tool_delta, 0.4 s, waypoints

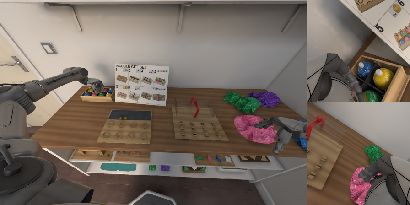R 491 414 231, 0 100 0, 24 0 97, 104, tips 9 -10 133, 25 112 135, 6 113 135, -11 113 131. L -443 503 688, 0 100 1, -51 1 -86, 0, tips 18 -43 122, 19 -60 124, 7 -47 80, -11 -44 70. Base. Head 14 42. Camera 1373, 0 67 74, 100 0 0

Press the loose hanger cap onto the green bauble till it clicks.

R500501500500500500500t500500500i500500500m500500500r500500500 L501501511499500500500t500498500i501505498m500500496r500499496 B500500500
